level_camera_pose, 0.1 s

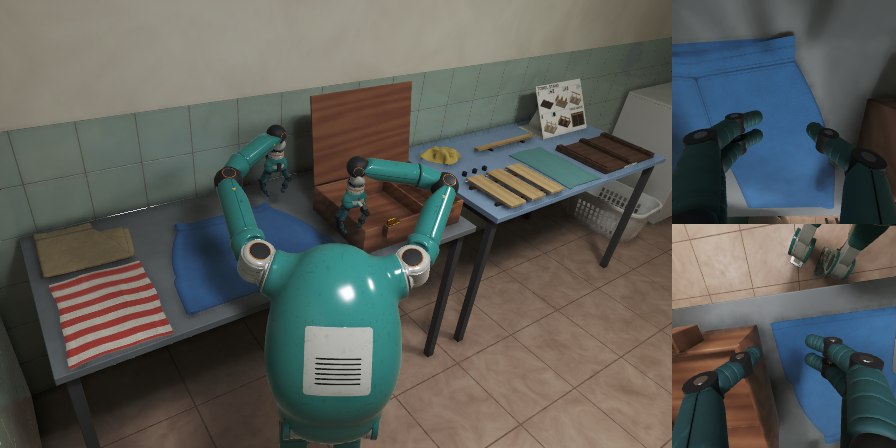R 132 1001 1491, 1 100 1, -88 1 -47, 48, tips 0 -33 146, 12 31 147, -12 31 147. L -159 1021 1737, -1 100 -1, 89 1 46, 48, tips 0 34 145, 12 -31 146, -12 -31 146. Base. Camera 1153, 4 55 83, 100 -8 0
R533750623501600501412501453048t500500500i500500500m500500500 L460755684499600499589501546048t500500500i500500500m500500500 B500500500

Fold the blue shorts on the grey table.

R529756626500600501414500449049t500499500i500501500m500501500 L454761689499600499587501549050i500498500m500498500
